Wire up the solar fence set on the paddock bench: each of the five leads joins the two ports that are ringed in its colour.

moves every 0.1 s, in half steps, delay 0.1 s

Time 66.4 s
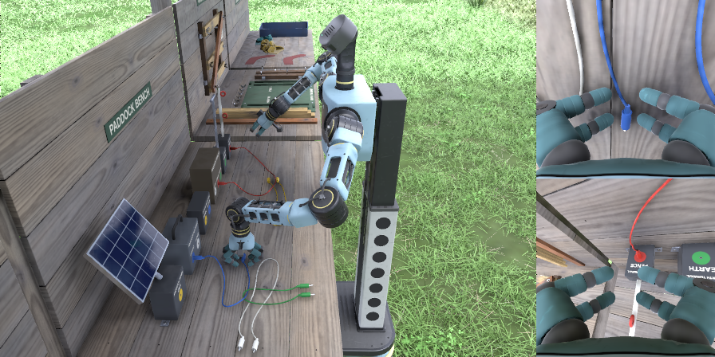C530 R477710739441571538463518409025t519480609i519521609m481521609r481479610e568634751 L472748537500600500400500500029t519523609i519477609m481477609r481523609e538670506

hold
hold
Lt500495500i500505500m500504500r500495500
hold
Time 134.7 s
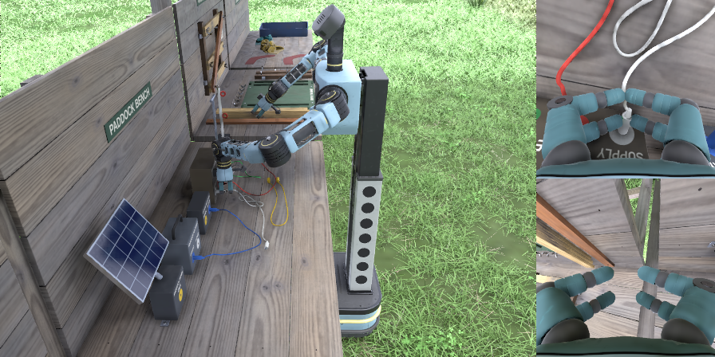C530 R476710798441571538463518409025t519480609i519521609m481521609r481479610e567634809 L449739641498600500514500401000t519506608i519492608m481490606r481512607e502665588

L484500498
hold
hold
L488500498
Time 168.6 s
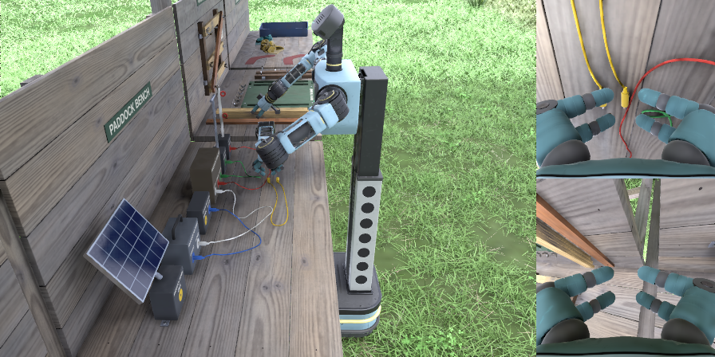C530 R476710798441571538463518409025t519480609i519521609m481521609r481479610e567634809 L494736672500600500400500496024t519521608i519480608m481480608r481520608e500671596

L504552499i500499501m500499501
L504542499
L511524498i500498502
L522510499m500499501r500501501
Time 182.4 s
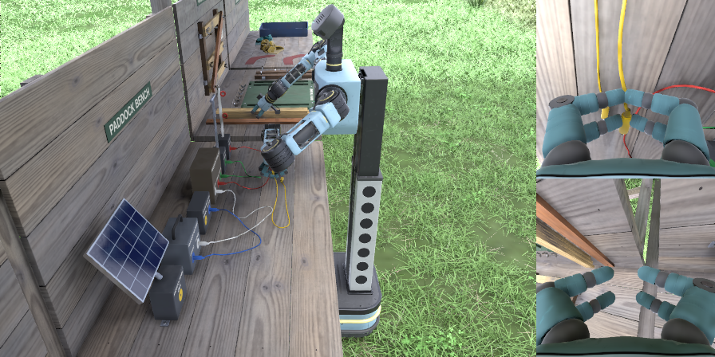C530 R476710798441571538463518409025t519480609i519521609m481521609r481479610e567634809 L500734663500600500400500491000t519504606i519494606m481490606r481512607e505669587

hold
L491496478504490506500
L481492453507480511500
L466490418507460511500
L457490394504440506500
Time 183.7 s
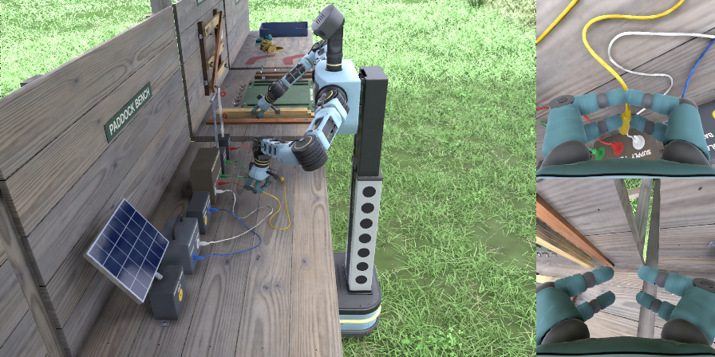C530 R476710798441571538463518409025t519480609i519521609m481521609r481479610e567634809 L481729623481598501453492412000t519504606i519494606m481490606r481512607e531654561

L453496400507438469500
L459500418506454464500
L474500448506474472500
hold
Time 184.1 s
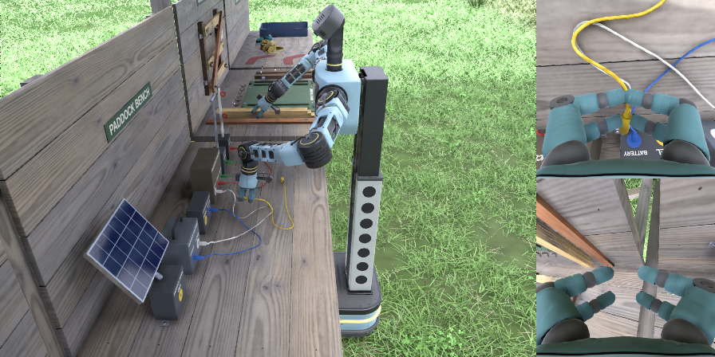C530 R476710798441571538463518409025t519480609i519521609m481521609r481479610e567634809 L473729606494600499490499401000t519504606i519494606m481490606r481512607e533651559

hold
hold
hold
hold
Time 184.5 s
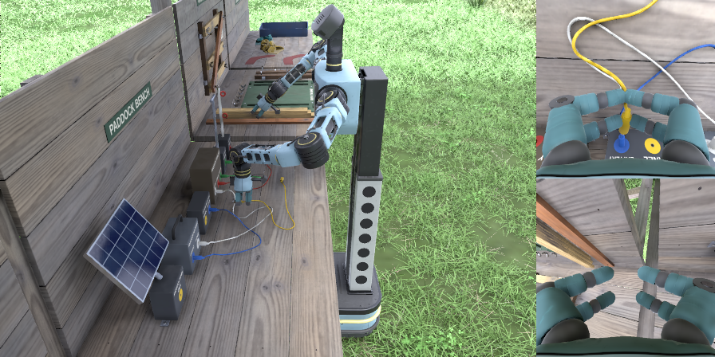C530 R476710798441571538463518409025t519480609i519521609m481521609r481479610e567634809 L472729603500600500495500400000t519504606i519494606m481490606r481512607e531652560

hold
hold
L502500501
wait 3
B500502500
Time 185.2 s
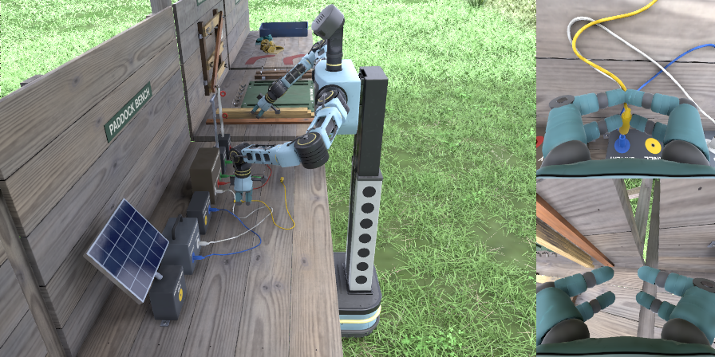C530 R476710798441571538463518409025t519480609i519521609m481521609r481479610e567634809 L472729603500600500495500400000t519504606i519494606m481490606r481512607e531652560

L502498501 B500508500
B500516500
B500525500
B500533500
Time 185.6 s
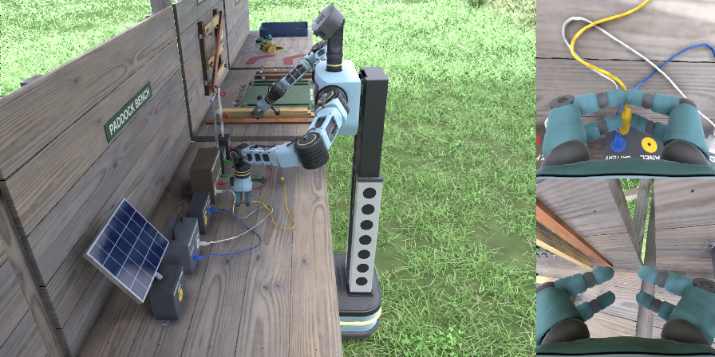C530 R476711794441571538463518409025t519480609i519521609m481521609r481479610e567634806 L471728600500600500495500400000t519504606i519494606m481490606r481512607e531652557

B501541501
B501548501
B501553500
B500558500
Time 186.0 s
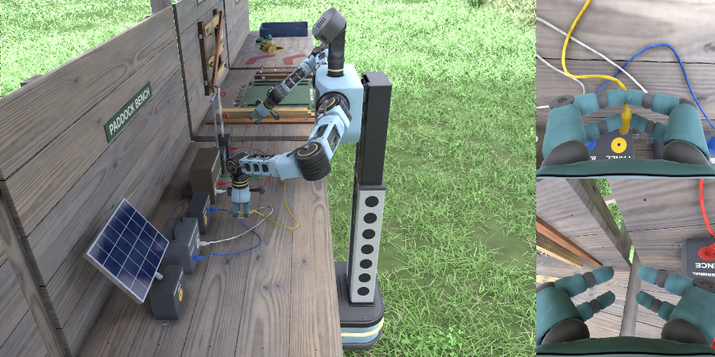C530 R474710775441571538463518409025t519480609i519521609m481521609r481479610e565634790 L470729580500600500495500400000t519504606i519494606m481490606r481512607e530652540

B500562501
B501565501
B501567500
B501567500
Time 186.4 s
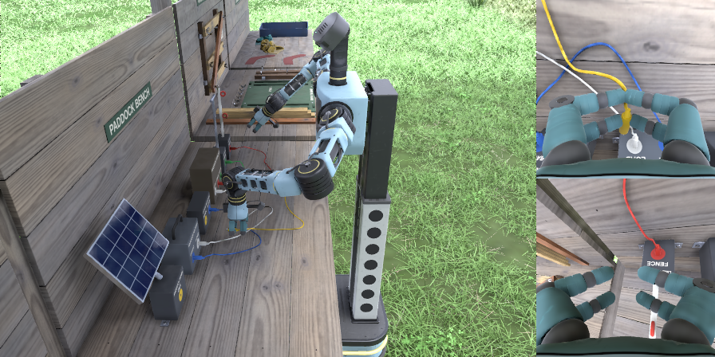C530 R473710748440571538463518409025t519480609i519521609m481521609r481479610e564634763 L469729553500600500495500400000t519504606i519494606m481490606r481512607e529652514

B501567501
B501565501
B500563500
B500559500
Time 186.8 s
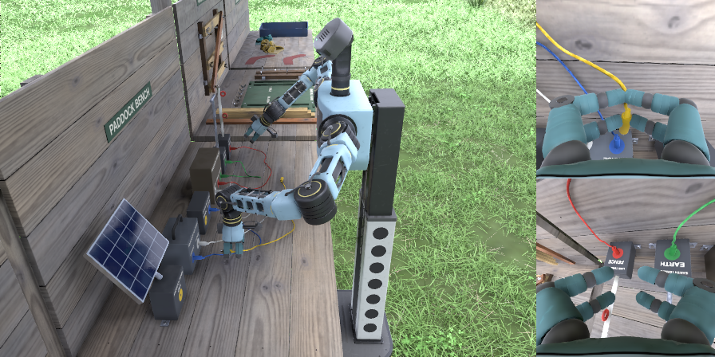C530 R471710719441571538463519409025t519480609i519521609m481521609r481479610e562634735 L467729525500600500495500400000t519504606i519494606m481490606r481512607e527652485

B501554501
B501547501
B501541500
B500534500
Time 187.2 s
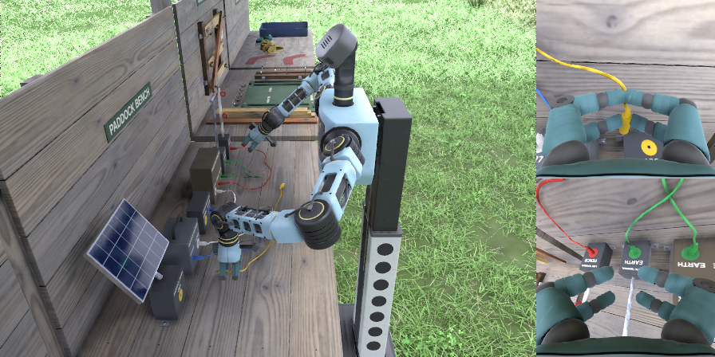C530 R469710696440571538464519409025t519480609i519521609m481521609r481479610e560634712 L466729502500600500495500400000t519504606i519494606m481490606r481512607e526652462

B500526500
B500518500
B500509500
hold
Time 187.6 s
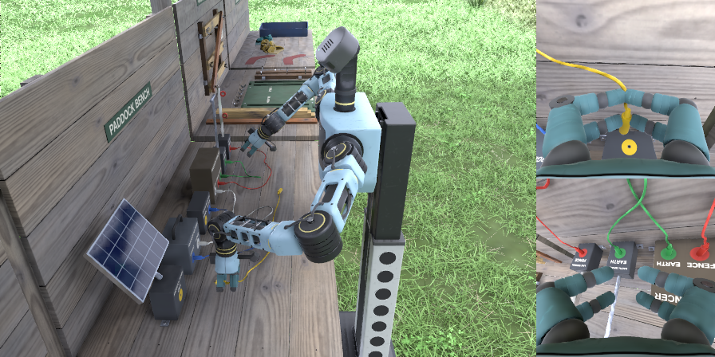C530 R469710686440571538464519409025t519480609i519521609m481521609r481479610e560634700 L466729492500600500495500400000t519504606i519494606m481490606r481512607e525652450

hold
hold
hold
hold
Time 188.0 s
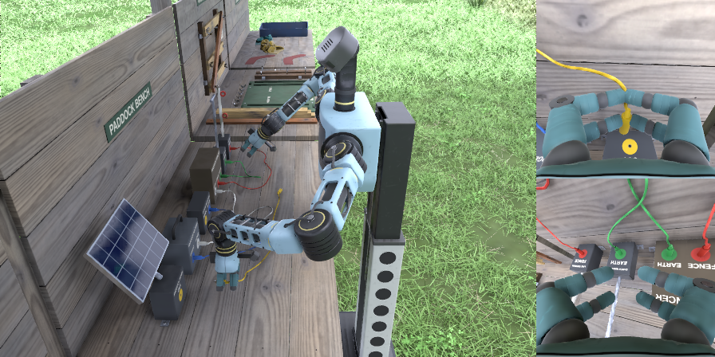C530 R469710687440571538464518409025t519480609i519521609m481521609r481479610e560634699 L466729493500600500495500400000t519504606i519494606m481490606r481512607e525652450

hold
hold
hold
hold
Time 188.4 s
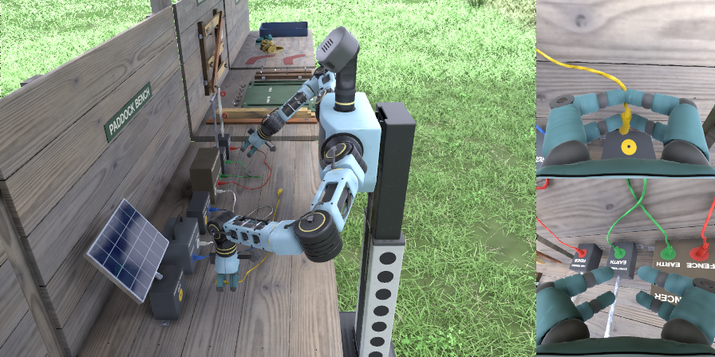C530 R469710687440571538464519409025t519480609i519521609m481521609r481479610e560634699 L466729492500600500495500400000t519504606i519494606m481490606r481512607e525652450

hold
L475510504
L449522507500502500500
L430528511
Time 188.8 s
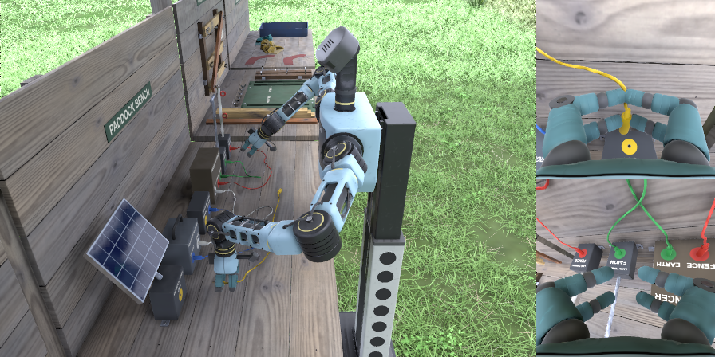C530 R469710687440571538464518409025t519480609i519521609m481521609r481479610e560634699 L464730492500600500495500400000t519504606i519494606m481490606r481512607e525653450

L428530511499504502500
L439524510
L453518507
L473510505
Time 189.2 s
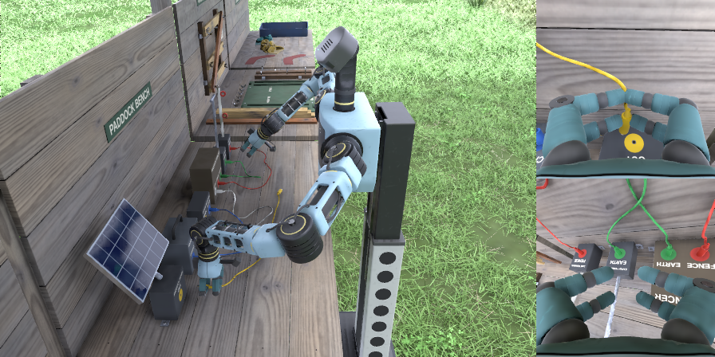C530 R469710687441571538464518409025t519480609i519521609m481521609r481479610e560634699 L452735494501600500493500400000t519504606i519494606m481490606r481512607e516658456

hold
hold
hold
hold
L493508491500492500500
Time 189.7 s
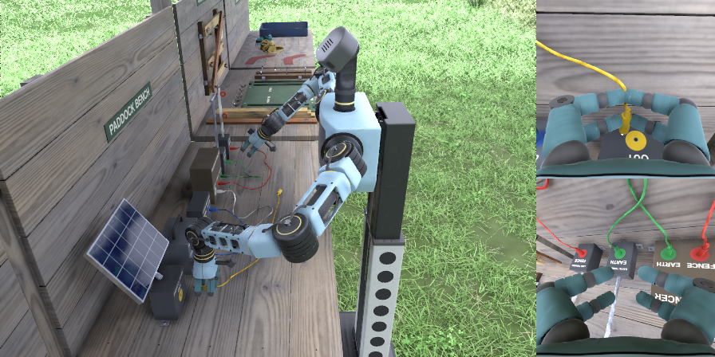C530 R469710687440571538464518409025t519480609i519521609m481521609r481479610e560633699 L449736495500600500493500400000t519504606i519494606m481490606r481512607e513659458

L481516481502484501500
L474520478501478503500
L474516482501478503500
L478510490499484502500
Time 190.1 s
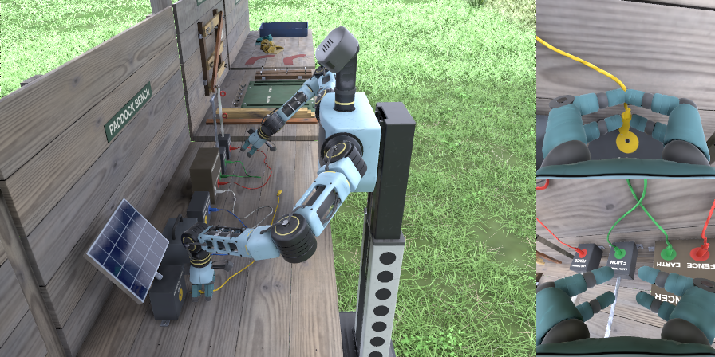C530 R469710687440571538464518409025t519480609i519521609m481521609r481479610e560634699 L446738492499600500502500400000t519504606i519494606m481490606r481512607e512660459

L482504496
L485500499
L487498502
L487498500
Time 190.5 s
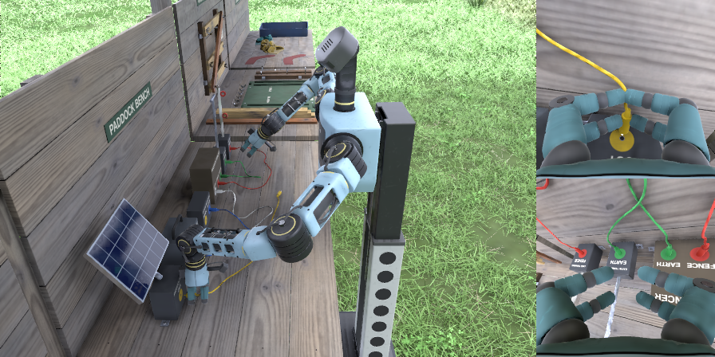C530 R469710687440571538464518409025t519480609i519521609m481521609r481479610e560633699 L442739491499600500508500400000t519504606i519494606m481490606r481512607e510662461

L487498500
L487498502
L487498502
L485498501
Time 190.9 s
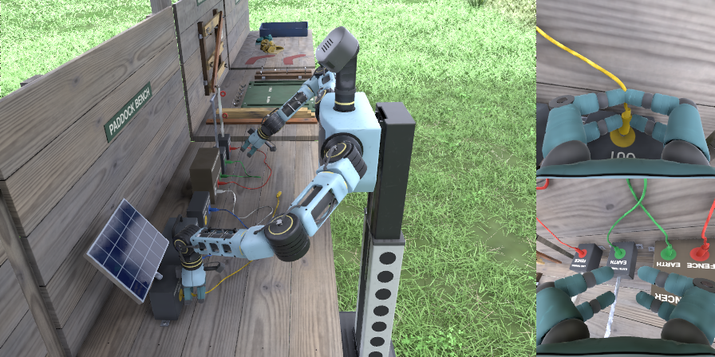C530 R469710687440571538464518409025t519480609i519521609m481521609r481479610e560633699 L440739491499600500508500400000t519504606i519494606m481490606r481512607e508662463

L483500500
L480500502
L478500501
hold
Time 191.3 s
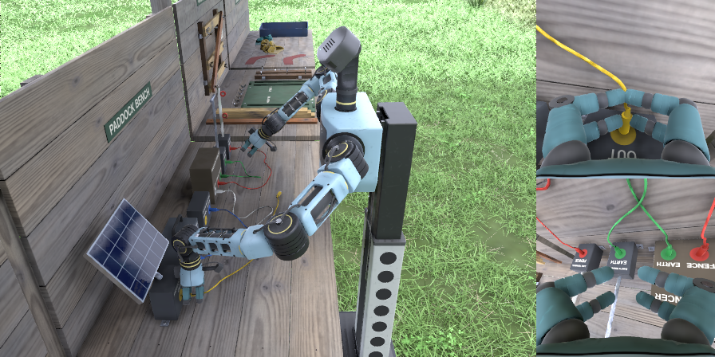C530 R470710687440571538464518409025t519480609i519521609m481521609r481479610e560634699 L439739492499600500508500400000t519504606i519494606m481490606r481512607e507663464

L483498500
hold
hold
L498500499
L504498499
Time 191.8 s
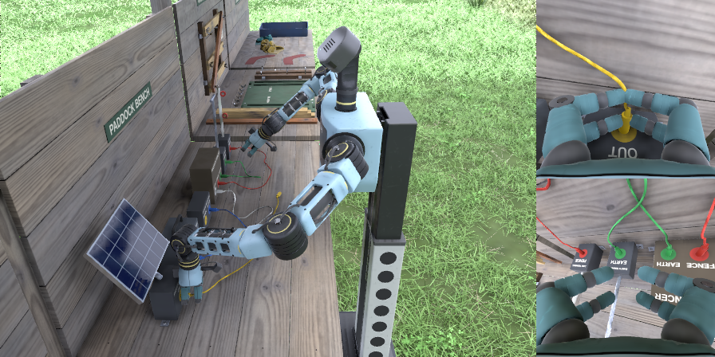C530 R470710687440571538464518409025t519480609i519521609m481521609r481479610e560634699 L438739492498600500508500400000t519504606i519494606m481490606r481512607e506663465

L506498500
hold
hold
hold
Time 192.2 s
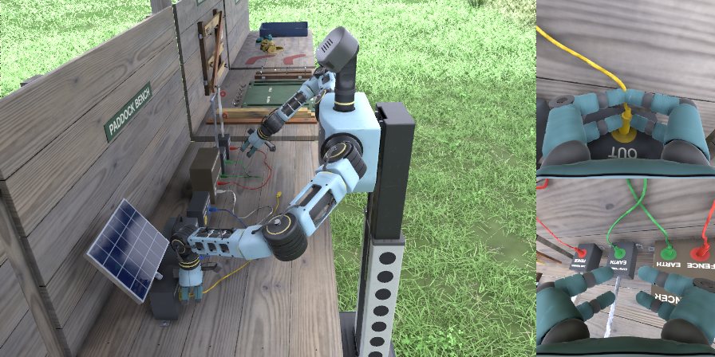C530 R469710687441571538464518409025t519480609i519521609m481521609r481479610e560634699 L438739492499600500508500400000t519504606i519494606m481490606r481512607e507663464

hold
Li500519480m500520480r500478479
Lt500493493i500513487m500515487r500484486
L502500501t500506500i500499498m500502497r500496496
Lt500515503i500487502m500491502r500507501
Lt500516503i500484503m500489502r500509502
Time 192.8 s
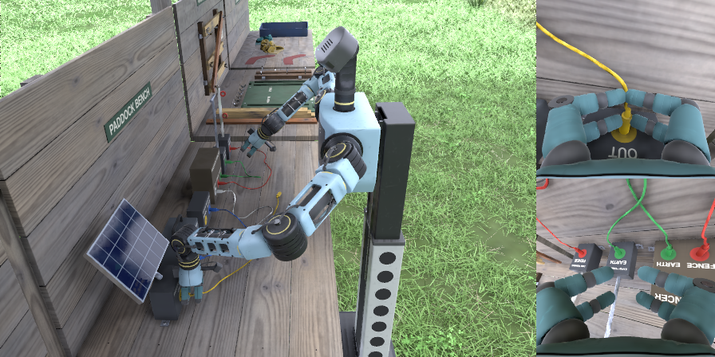C530 R469710687440571538464518409025t519480609i519521609m481521609r481479610e560633699 L438739492499600500508500400000t519508606i519493606m481489607r481513607e507663464

Lt500514503i500485503m500489503r500509502
Lt500505501i500493502m500494502r500505502
Li500498501m500499501r500501501
Lt500498500i500501500
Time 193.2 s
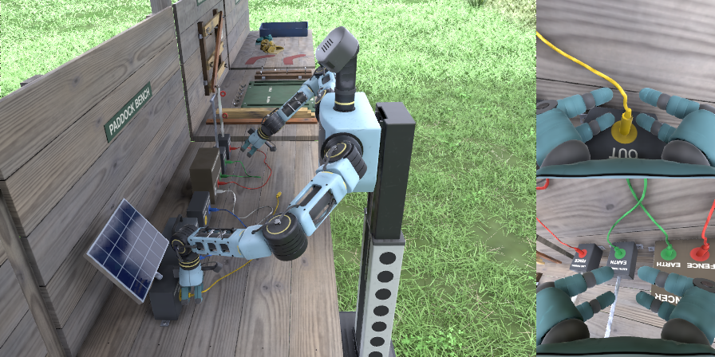C530 R469710687440571538464518409025t519480609i519521609m481521609r481479610e560633699 L438739492499600500508500400027t519522609i519478610m481479609r481521609e507663464

Lr500499500
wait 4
R519510475487512500500 L520470498
R537524449473524497500 L543444494499500504500
R551534429457540495500 L568422482491496518500
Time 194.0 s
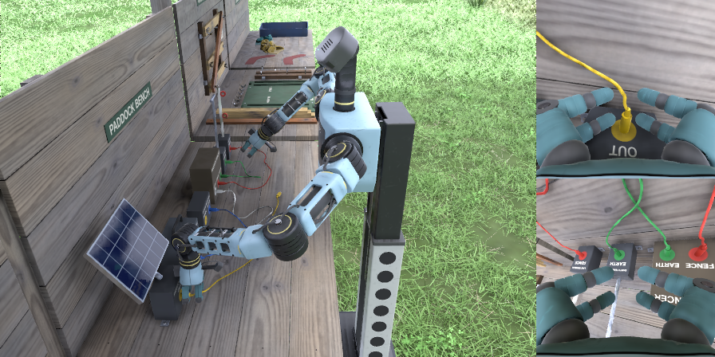C530 R470711685442572537460515409025t519480609i519521609m481521609r481479610e560634699 L439737492499600500508500400025t519520609i519479609m481479609r481521609e507662463

R555536422448550492500 L585420469483492536500
R553534421442560490500 L583424445474488556500
R548532424443564488500 L570432427470486568500
R544530429446568485500 L552436414468486571500
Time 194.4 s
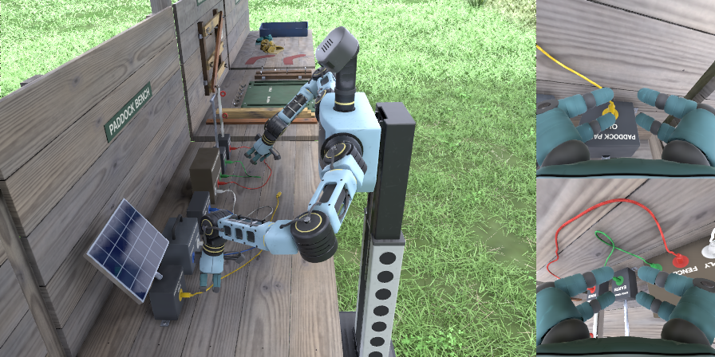C530 R480718672455585529435491425025t519480609i519521609m481521609r481479610e558637699 L452724485476596488514491401025t519520609i519479609m481479609r481521609e523653451

R542530430451570483500 L540438410471488570500
R544530431454572479500 L531442418477492560500
R548530432457572478500 L527450431482496545500
R553530430462574476500 L517468457489498526500
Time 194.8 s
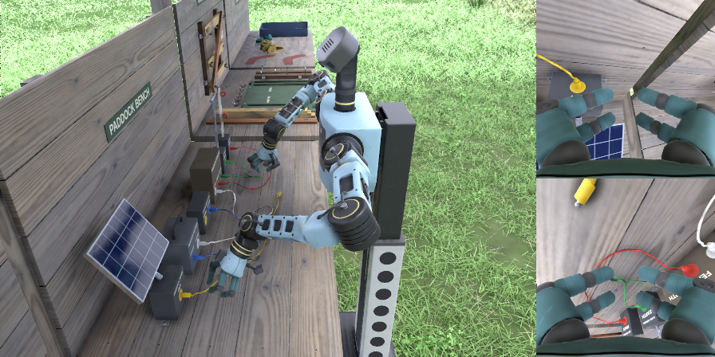C530 R487723659474595517409482463025t519480609i519521609m481521609r481479610e553642700 L458713469442576471526483405025t519520609i519479609m481480609r481521609e544641444

R555532430465574473500 L510484478
R553536430471568473500
R549536433476558477500
R544530443486540485500
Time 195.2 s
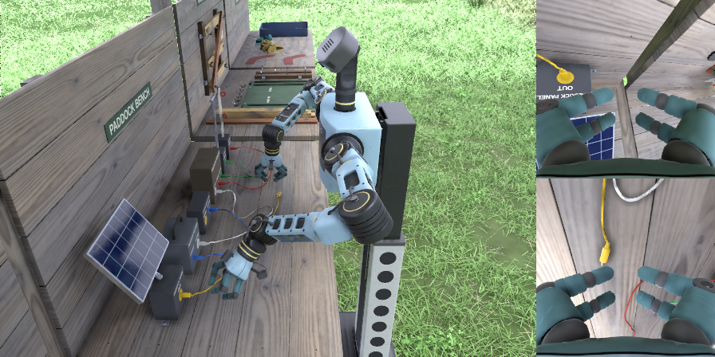C530 R497729647494600504400494507025t519480609i519521609m481521609r481479610e548648699 L459710465437570468528482406025t519520609i519479609m481480609r481521609e550636444

R536524458493522491500 L502498501
R524514475
hold
hold
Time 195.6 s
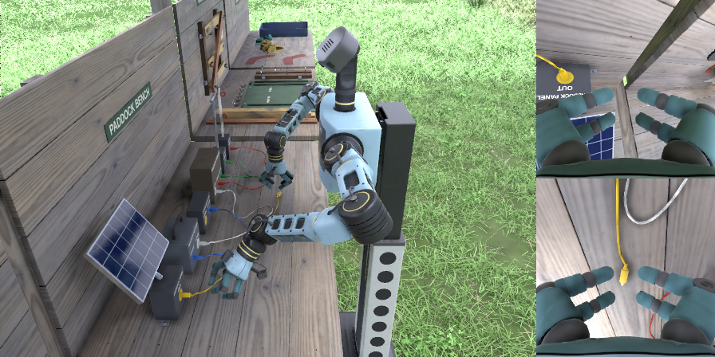C530 R502733640500600500402500521025t519480609i519521609m481521609r481479610e545653698 L459710465437571468528482406025t519520609i519479609m481480609r481521609e550636444

hold
hold
R502522501500504500500t500498500i500502500m500502500r500499500
R502546501500510500500
R501566503500514500500i500501500
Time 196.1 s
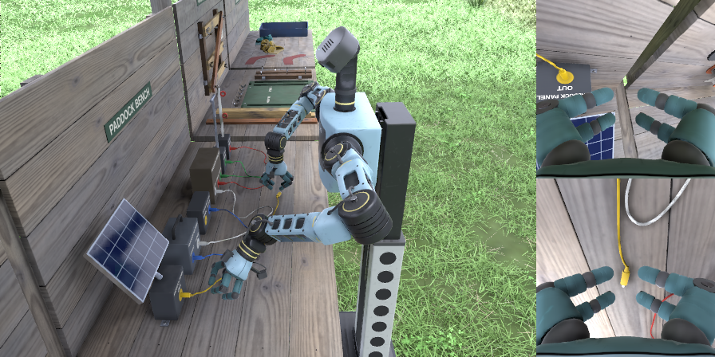C530 R502735639500600500402500522027t519479609i519522609m481521609r481479610e545654698 L459710465437571468528482406025t519520609i519479609m481480609r481521609e549636444

R501568503500512500500
R501558503499508502500
R502544501
R502526501
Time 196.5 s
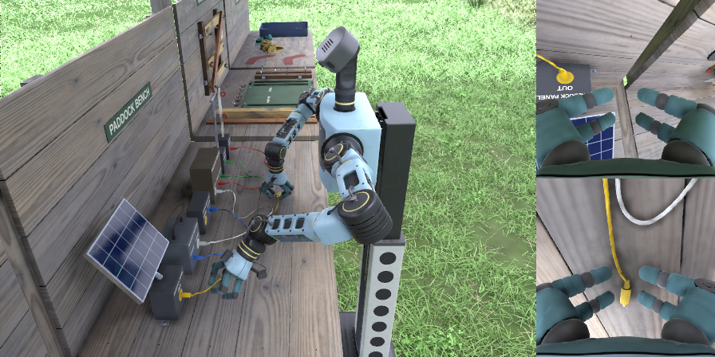C530 R502746640500600500404500528028t519478609i519523609m481523609r481478610e543659696 L459710465437571468528482406025t519520609i519479609m481480609r481521609e549636444

hold
R502504501500500500500r500499500
hold
hold
Rt500505500i500495500m500495500r500505500
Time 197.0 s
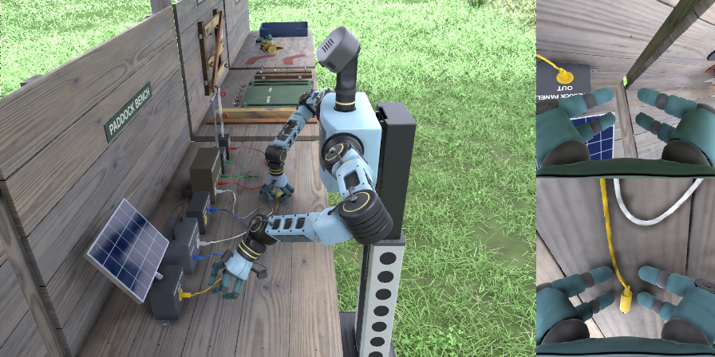C530 R502748640500600500404500528028t519478609i519522609m481522609r481478609e543661695 L459710465437571468528482406025t519520609i519479609m481480609r481521609e549636444

hold
R502502501t500505500
Rt500505501i500496501m500496501r500504501
Rt500504501i500496501m500496501r500504501
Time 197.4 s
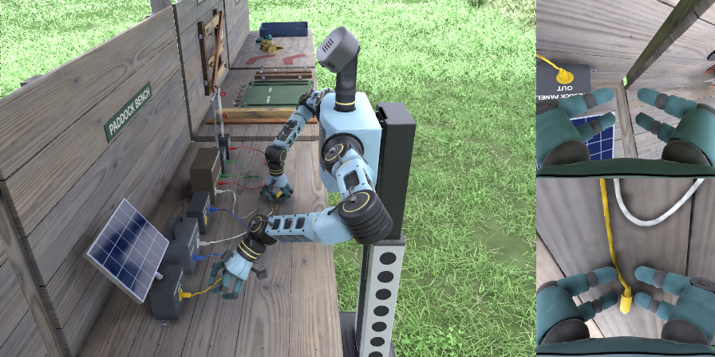C530 R502748639500600500404500528018t519483609i519518608m481518608r481483608e543661695 L459710465437571468528482406025t519520609i519479609m481480609r481521609e549636444

Rt500505501i500496501m500496501r500504501
Rt500505500i500495500m500495500r500505500
Rt500505500i500495500m500495500r500505500
Rt500505500i500495500m500501500r500499500
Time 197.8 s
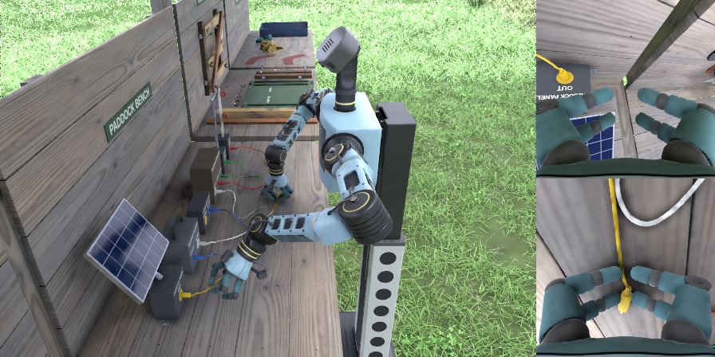C530 R502748639500600500404500528007t519489609i519513609m481514609r481487609e543661695 L459710465437571468528482406025t519520609i519479609m481480609r481521609e549636444

Rt500505500i500495500m500501500r500499500
Rt500505500i500495500
Rt500505500i500495500
Rt500505500i500495500
